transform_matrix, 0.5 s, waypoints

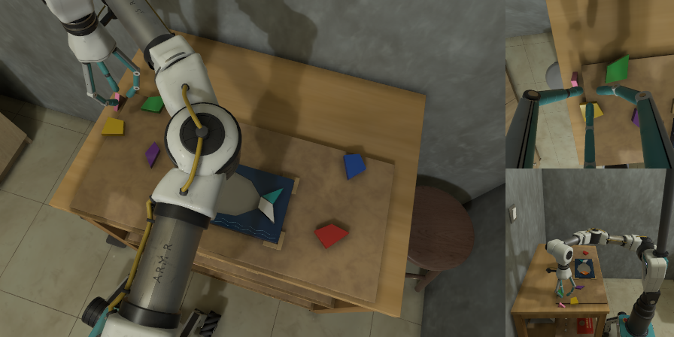R 592 184 73, -1 0 -100, -46 -89 1, 27, tips 0 -20 199, 17 10 199, -17 10 200. Base. Camera 292 -288 734, 37 15 -92, 44 -90 3
matrix: 0.886 -0.463 -0.011 0.592 -0.463 -0.886 -0.003 0.184 -0.009 0.007 -1.000 0.073; gripper: 0.027; thumb: 0.000 -0.020 0.199; index: 0.017 0.010 0.199; middle: -0.017 0.010 0.200
base: 0.000 0.000 0.000

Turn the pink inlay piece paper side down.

matrix: 0.893 -0.449 -0.002 0.598 -0.449 -0.893 0.006 0.220 -0.005 -0.004 -1.000 0.056; index: 0.016 0.010 0.200
base: 0.000 0.001 0.000
